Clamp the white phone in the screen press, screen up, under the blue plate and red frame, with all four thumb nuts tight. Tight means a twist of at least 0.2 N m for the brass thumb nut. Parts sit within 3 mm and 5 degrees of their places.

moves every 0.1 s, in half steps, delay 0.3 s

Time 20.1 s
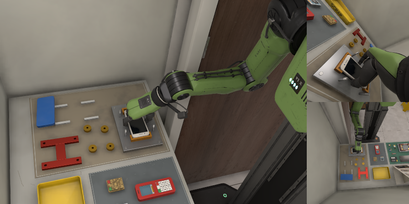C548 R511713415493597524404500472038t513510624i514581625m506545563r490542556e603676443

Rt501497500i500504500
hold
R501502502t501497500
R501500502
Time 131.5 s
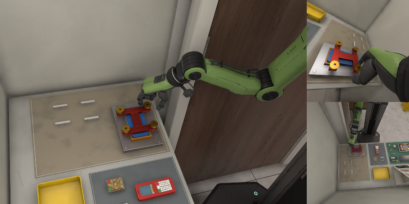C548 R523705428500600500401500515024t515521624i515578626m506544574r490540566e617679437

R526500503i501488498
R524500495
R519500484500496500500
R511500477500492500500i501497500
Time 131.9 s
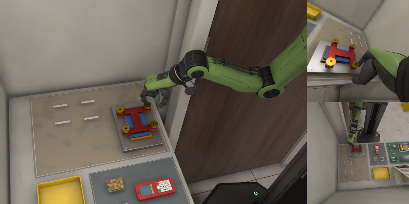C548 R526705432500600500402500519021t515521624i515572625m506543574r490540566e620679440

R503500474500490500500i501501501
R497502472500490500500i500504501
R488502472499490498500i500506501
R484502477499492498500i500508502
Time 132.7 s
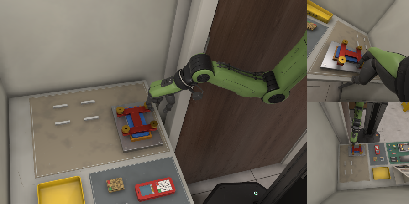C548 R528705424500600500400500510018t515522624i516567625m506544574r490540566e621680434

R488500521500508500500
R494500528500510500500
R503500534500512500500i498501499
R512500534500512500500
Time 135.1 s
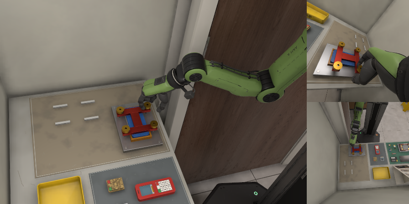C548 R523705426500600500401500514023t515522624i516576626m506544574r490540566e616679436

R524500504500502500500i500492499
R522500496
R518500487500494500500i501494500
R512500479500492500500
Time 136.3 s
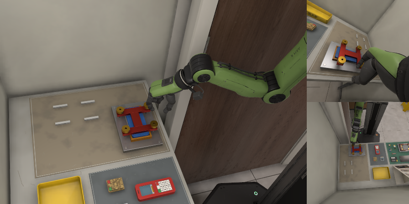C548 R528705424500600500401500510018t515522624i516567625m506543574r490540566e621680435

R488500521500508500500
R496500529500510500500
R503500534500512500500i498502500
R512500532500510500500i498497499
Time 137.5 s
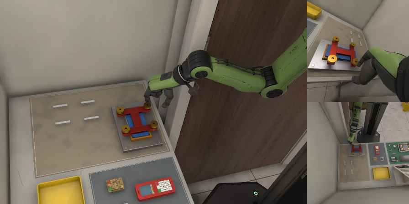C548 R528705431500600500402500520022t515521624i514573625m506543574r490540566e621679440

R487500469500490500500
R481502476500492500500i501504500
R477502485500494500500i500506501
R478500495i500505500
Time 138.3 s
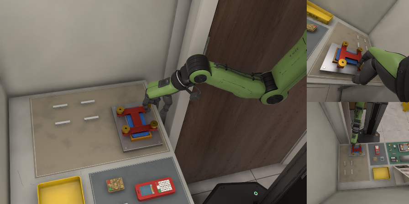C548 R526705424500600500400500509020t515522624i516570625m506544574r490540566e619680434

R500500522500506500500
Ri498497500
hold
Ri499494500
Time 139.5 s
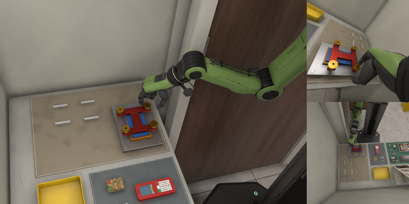C548 R523705430500600500402500518023t515521624i514577626m506544574r490540566e617679438

R519500484500494500500i501494499
R512500479500492500500i501501500
R503500474500490500500i500506501
R497502470500488500500i500508501
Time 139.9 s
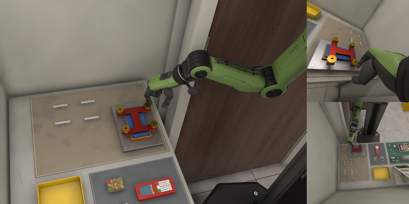C548 R528705431500600500402500519018t515521624i515566624m506543574r490540566e622679440

R490502471499490498500i500508501
R484502477499492498500i500509501
R478502487i499509501
R476500496500498500500i499508501
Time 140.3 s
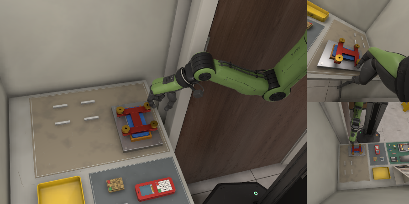C548 R529705427499600500401499513018t515522624i516566624m506544574r490540566e623680437

R480500505500502500500i499500500
R484500512500504500500
R490500521500508500500
R495500527500510500500i500498500
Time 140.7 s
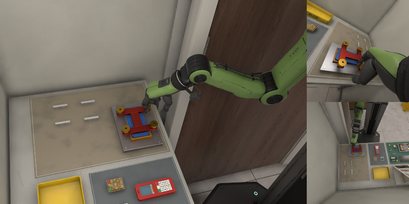C548 R526705424500600500400500509022t515522624i515574625m506544574r490540566e619680434

R504500531500512500500
R512500532500510500500i499495500
R521500523500508500500i499493500
R524500513i500492499
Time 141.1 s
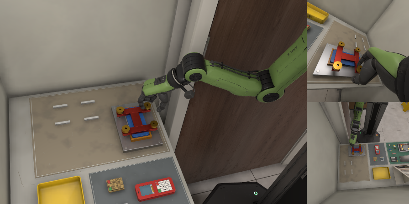C548 R523705427500600500401500515024t515521624i516577626m506544574r490540566e617679437

R524500504i501492499
R522500496i501492499
R520500486500496500500
R513500478500492500500
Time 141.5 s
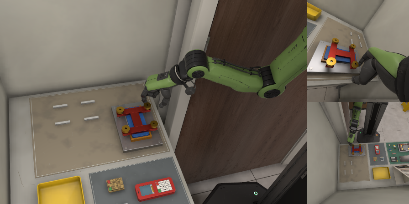C548 R526705431500600500402500520023t515521624i514576626m506543574r490540566e619679440

R505500473500490500500i501499500
R496500469500488500500
R488500470500488500500i501503500
R481502476i500505501
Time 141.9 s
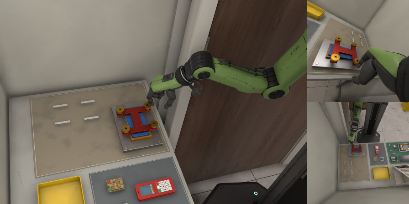C548 R530705430500600500402500517019t515521624i515568625m506543574r490540566e623679439

R479502486499496498500i500505501
R480500496i499505501
R480500505500502500500
R482500513500504500500
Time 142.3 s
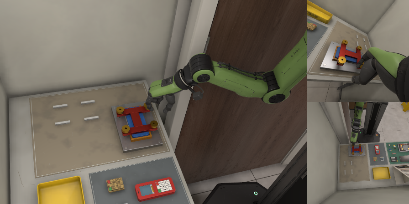C548 R528705424500600500401500510019t515522624i516568625m506544574r490540566e621680435

R490500521500508500500
R496500529500510500500
R505500533500510500500
R512500532500510500500i498497499
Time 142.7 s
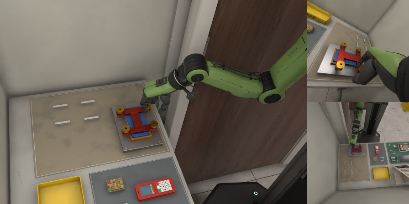C548 R523705425500600500401500511021t515522624i516572626m506544574r490540566e617679435

R519500524500508500500i499494499
R524500513500506500500i500492498
R526500503i501493499
R522500496502498499500i501493499
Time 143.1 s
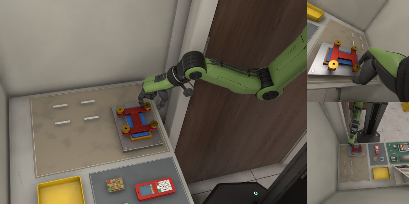C548 R524705430500600500402500518024t515522624i514578626m506544574r490540566e618679439

R518500487502494499500
R512500479500492500500i501494499
R504500471500490500500i501497500
R496502469500488500500
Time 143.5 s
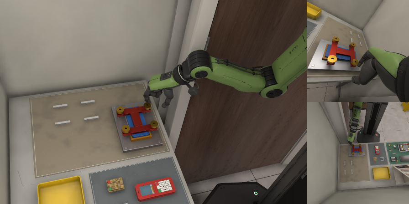C548 R528705431500600500402500520022t515521624i514574625m506543574r490540566e621679440

R489502470500490500500i501502501
R483502475499492498500i500505501
R479500484i500506502
R478500495500498500500i499505501
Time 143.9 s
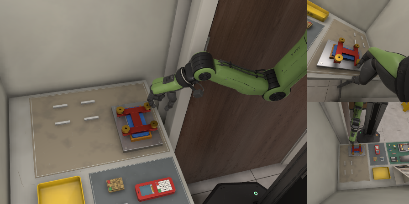C548 R529705427500600500401500513018t515521624i515566624m506543574r490540566e622680437

R480500505500502500500
R484500512500504500500
R490500521500508500500
R495500527501510502500i499503500
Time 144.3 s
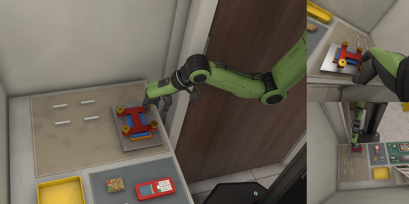C548 R525705424500600500400500509020t515522624i516571626m506544574r490540566e619680434

R500500522
hold
Ri499496499
Ri499494499
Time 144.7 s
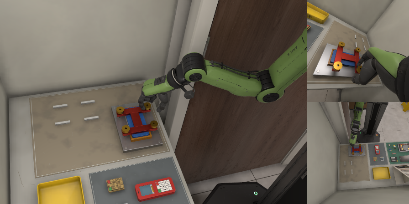C548 R523705426500600500401500514023t515522624i516576626m506544574r490540566e616679436

Ri499493499
R502500504i500492499
R494496505i500491499
R486490503500502500500i500491499
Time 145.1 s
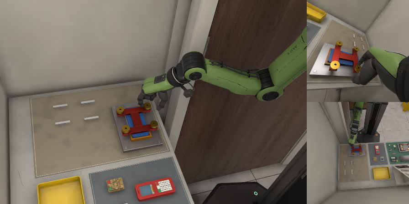C548 R523705428500600500401500515024t515521624i515578626m506544574r490540566e616679437

R487476502i501492499
R494468501502500499500
R489472496506492499500i500499500
R481484494510484502500i500503501
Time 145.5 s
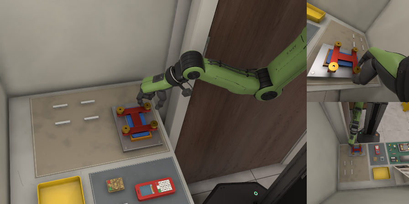C548 R521704428500600500401500516020t515521624i514571625m506543574r490540566e614678436

R475494490515474504500i500504501
R472498489518470505500
R469500486520468504500
R466500486521468505500
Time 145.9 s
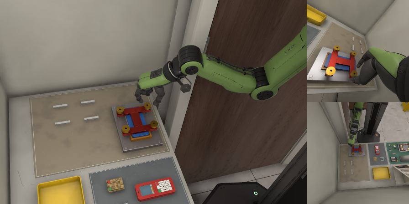C548 R518699428499600504401499510020t515522624i515569625m506543574r490540566e611677436

R466500486521466505500
R466500486521468505500
R466500486521468505500
R464502486522468505500
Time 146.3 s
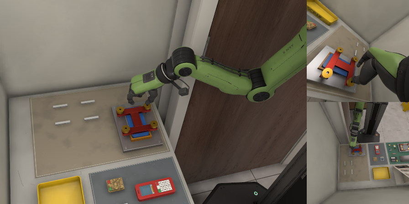C548 R512699426494598517401496487021t515522624i515572625m506544574r490540566e606676432

R466502486522468505500
R469502486521472505500t500501500i500499500
R475510490516478505500t500505499i500495499m500500499r500500499
R480518492511484504500t500500501i500499500m499500500r500500501
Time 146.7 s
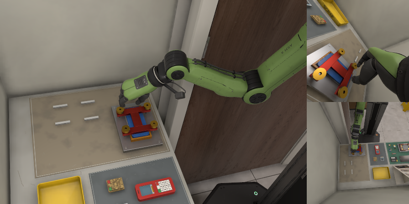C548 R503699423484594531408497460021t515522624i515572625m506544574r490540566e601675428

R488528495506492504500t500500501m500500501r500500501
R496532497500498504500t500499500m500500501
R502524499
R500510500t500505500i500496500r500500499
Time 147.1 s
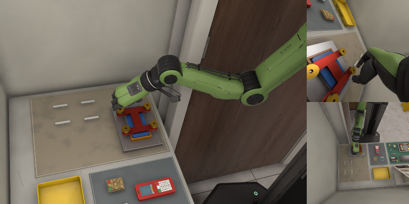C548 R498702421476589538415500447018t515523624i515570625m506543574r490540566e599674426

R499502498499502498500i500495500
R500500500496502497500i500495500
R500500500497504499500t501505500i500495500
Rt501505500i500497500
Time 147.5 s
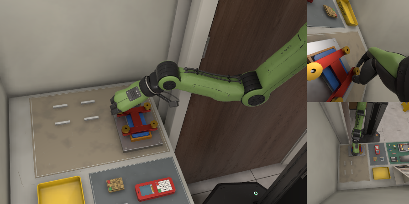C548 R497706421474589538415498447016t515525624i515569626m506543575r490540566e600674426

R500500500499502498500t501501499
R498500501496504497500t501511496i501488496m500500498r500500499
R496500502486518494500t502521493i503477492m500500497r500500497
R496498504474532488500m500500497
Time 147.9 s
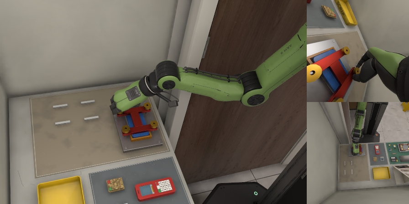C548 R498706421476590537414498449011t515528625i515566626m506543575r490540566e599674426

R496498506469542486500t502516495i503483494m500500497r500500497
R496498509468544489500t502519494i503481493m500500497r500500497
R497498508468544494500t503522493i504479492m500500497
R498498510469544495500t503525491i504476491m500500497r500500497
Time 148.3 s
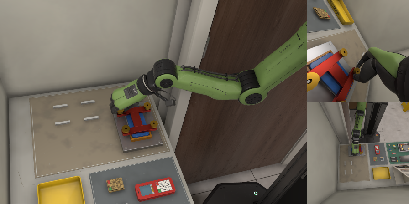C548 R497706421485594530408498460009t514530624i515564625m506544572r490540563e597673426

R500500509470546497500t504527490i504474489m500500497
R500500509469546500500m500500497r500501497
R503500510469546504500m500500497
R504500512470544506500m500500497
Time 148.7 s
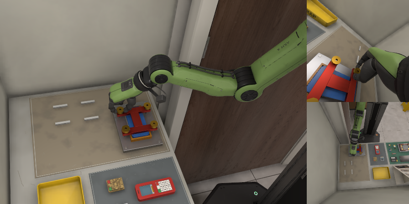C548 R497706421497599510400498491008t514531624i518563625m506544568r490540560e594671428

R505500511469544509500m500501498r500501499
R505502511470540511500t503520493i502480492
R506502508479526508500t501507498i501493498m500500501
R505500506495508503500t500499500i501501500r500499501
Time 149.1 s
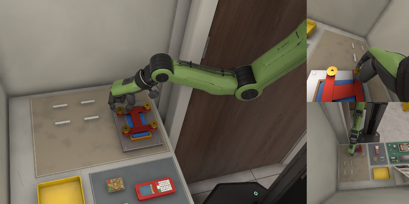C548 R497706421495599489403498523007t514531624i516563625m506544564r490541557e595672430

R501498502519476493500t500498500i501502500
R499494498540450487500t500497500i500502500
R496494493550434489500t499496500i500502500
R498496492551430495500t500494500i499504500m500499505r500499504
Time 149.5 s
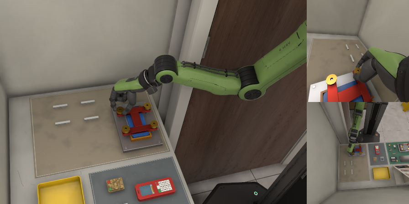C548 R497706422487596476409498541009t514530624i517565625m506544564r490542557e599673431

R502500490549430500500i498503500m500500506r500499506
R504500491548432507500t501497500m500500506r500499506
R506502490549434514500m500500505r500500504
R507504492547440519500t500501500m500500502r500500503
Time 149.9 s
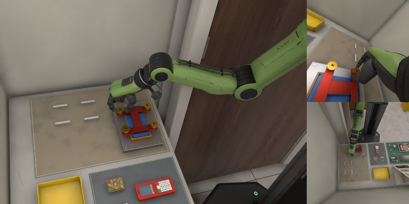C548 R497705422498600505400498500016t514525624i517569626m506544566r490541558e594671429

R504506496531462514500m500500502
R501504497t500503501i500495500m500500502
R499502498t500504500
R499502498497502499500t500504500i500494500
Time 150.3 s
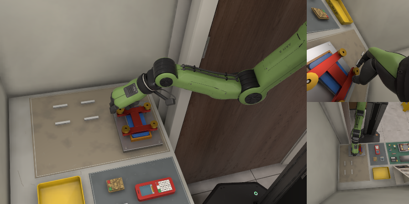C548 R498705421477590536414498450019t515523624i515571626m507543572r490540565e600674426

R500500500497504499500t500505500i500494500
Ri500499500
R500500500499502498500t501505499i501493498
R500500500496504497500t502515495i503482494m500500497r500501498
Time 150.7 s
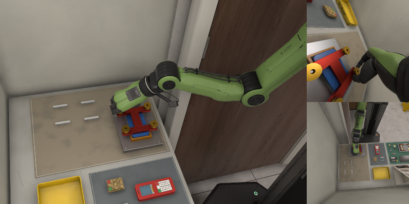C548 R497706421475589537415498448013t515527624i515566626m507543574r490540566e600674426

R496500502485518492500t503524491i505473489r500500497
R496498504474534488500t502519494i504479493m500500497r500500497
R496498506470542488500t501510497i499488496m500500497r500500497
R496498506468542489500t502512497m500500497r500500497
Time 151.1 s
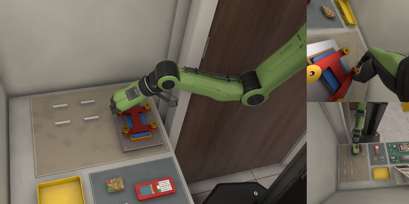C548 R497706421477590536414498450010t515529624i515565625m507543574r490540565e599674426

R498498510470544493500t504515496i499486495m500500497r500500497
R499498512469546495500t505518494i502483494m500500497r500500497
R500498513470546497500t505520493i503480492m500500497r500501497
R500498513469546500500t504522492i503477491m500500497
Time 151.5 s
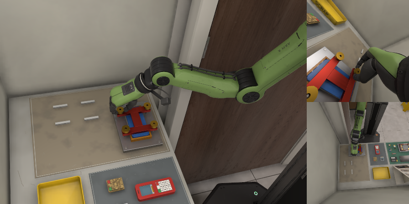C548 R497706421493598521403498475008t514530624i517562625m507543569r490540561e595672427

R502500513469546504500t505524491i503475489m500500497r500501498
R504500513470544506500m500501498r500501499
R505500515469544509500r500501499
R508500516470542511500m500501499r500501499
